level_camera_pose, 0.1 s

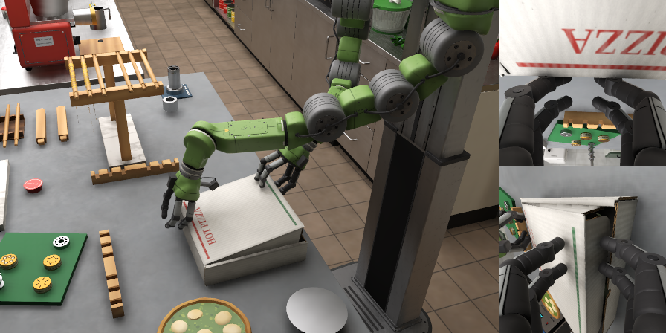R 71 867 1184, -64 73 -24, 69 68 26, 40, tips 19 -29 147, 18 28 146, -18 28 147, -18 -29 146. L -188 905 1068, -34 93 -12, 35 1 -94, 25, tips 18 21 147, 18 -21 146, -18 -21 146, -18 21 146. Base. Camera 1826, 1 56 83, 100 -2 0
R518717546436573476569568526040t500500500i500500500m500500500r500500500 L453726517466593488535501406025t500500500i500500500m500500500r500500500 B500500500

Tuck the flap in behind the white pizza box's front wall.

R518717546438575476570566527038i500497500m500497500 L453726517466593488535501406040t500510500i500490500m500491500r500509500
